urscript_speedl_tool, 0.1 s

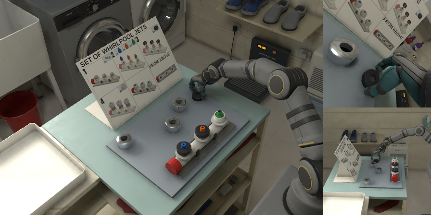R 92 971 1062, 0 100 0, -54 0 84, 59, tips 12 4 104, 18 76 106, 3 75 105. Base. Camera 1849, -4 70 71, 100 6 0

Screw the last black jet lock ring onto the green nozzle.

speedl(in_tool([0.001, 0.001, 0.005, 0.00, 0.00, 0.00]), a=5)
rq_move(95)
set_thumb([0.000, 0.012, 0.000])
set_index([0.000, -0.013, 0.000])
set_middle([0.000, -0.016, 0.000])
set_base([0.000, 0.000, 0.00])
